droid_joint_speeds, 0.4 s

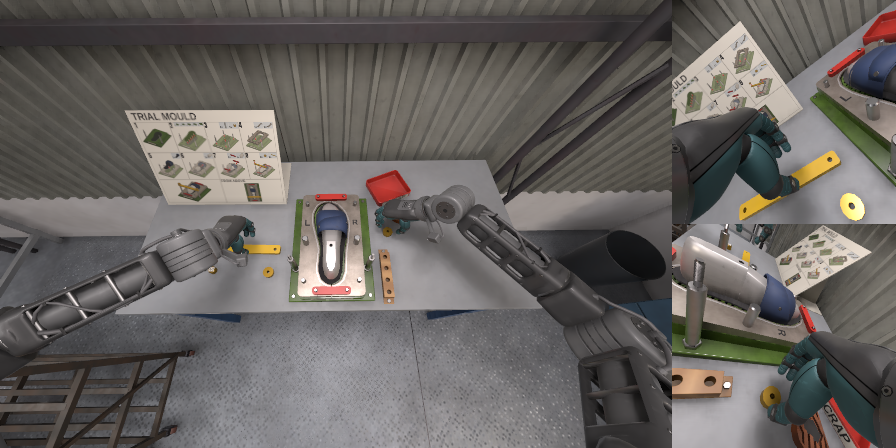R joints 42 49 -54 99 75 -57 -25, 533 -170 39, 0 0 -100, 49 87 0, 44, tips 15 17 125, 24 76 125, 6 76 126, -10 40 66. L joints 48 71 -65 132 37 -70 65, 456 244 101, -1 1 -100, -100 1 1, 37, tips 15 -21 125, 24 -73 126, 6 -74 126, -10 -40 66. Torso joints 340. Base. Head 0 63. Camera 223 0 672, 45 0 -89, 0 -100 0

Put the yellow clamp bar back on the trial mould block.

[0.00, 0.00, 0.00, 0.00, 0.00, 0.00, 0.00, 0.54, 0.000, 0.000, 0.000, 0.000, 0.000, 0.000, 0.000, 0.000, 0.000, 0.000, 0.000, 0.000, -0.20, 0.15, -0.07, -0.33, -0.08, 0.53, -0.16, 0.56, 0.000, 0.000, 0.000, 0.000, 0.000, 0.000, 0.000, 0.000, 0.000, 0.000, 0.000, 0.000, 0.000, 0.000, 0.000, 0.000, 0.00, 0.00]
